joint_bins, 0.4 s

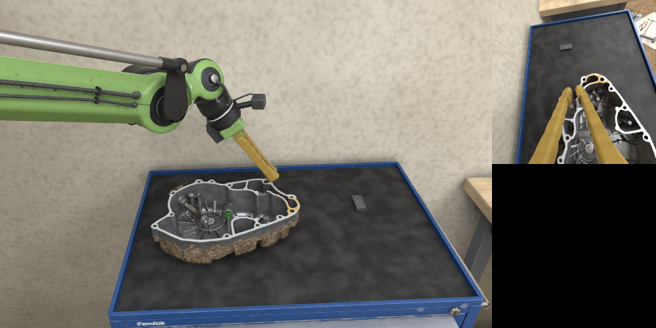R joints -44 18 112 -22 64 44, 671 488 129, 53 6 -84, 10 -99 0, 6. Torso joints 184. Camera 607 -239 630, 1 84 -55, 100 -3 -2

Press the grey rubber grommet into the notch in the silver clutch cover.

125 128 139 127 129 131 0 128
